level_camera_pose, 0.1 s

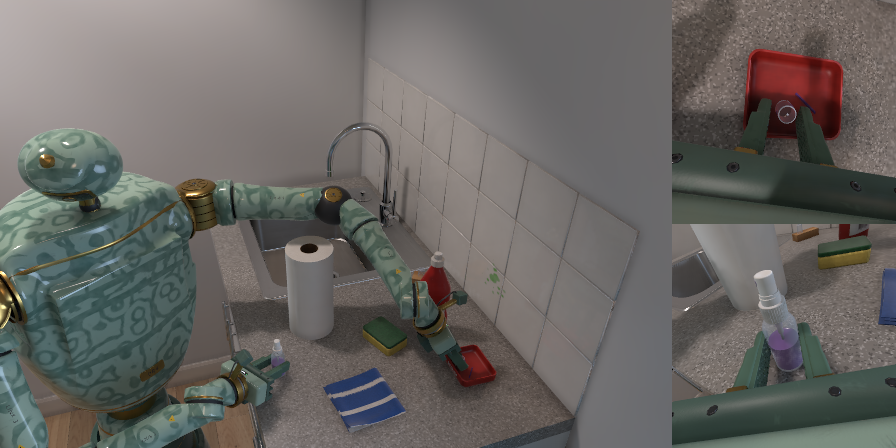R -129 878 862, 59 25 76, 79 -1 -61, 29. L 278 884 880, 56 83 1, 15 -8 -99, 28. Base. Camera 909, 0 51 86, 100 0 0
R468719466559525576579499439029 L569721470556583501515492401028 B500500500

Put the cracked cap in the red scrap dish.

R468719466559525576579499439000 L569721470556583501515492401033
